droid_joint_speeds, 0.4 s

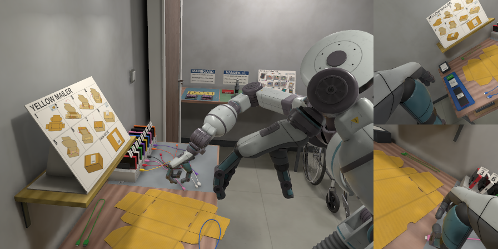R joints 117 65 -112 114 -127 41 -117, 691 -265 39, -6 15 -99, 99 13 -4, 4, tips 24 41 133, 27 76 134, 9 54 92. L joints 25 83 51 130 92 -101 35, 457 449 479, 0 0 -100, -100 0 0, 119, tips 21 14 152, 30 -130 154, 6 -130 154. Torso joints 420. Base. Camera 566 998 825, 7 -94 -35, -100 -8 2

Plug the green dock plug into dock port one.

[-0.06, -0.34, 0.11, -0.03, -0.21, 0.19, 0.55, 0.95, 0.000, 0.000, 0.000, 0.000, 0.000, 0.000, 0.000, 0.000, 0.000, 0.00, 0.00, 0.00, 0.01, 0.00, 0.00, 0.00, 0.00, 0.000, 0.000, 0.000, 0.000, 0.000, 0.000, 0.000, 0.000, 0.000, 0.001, 0.000, 0.000, 0.000]
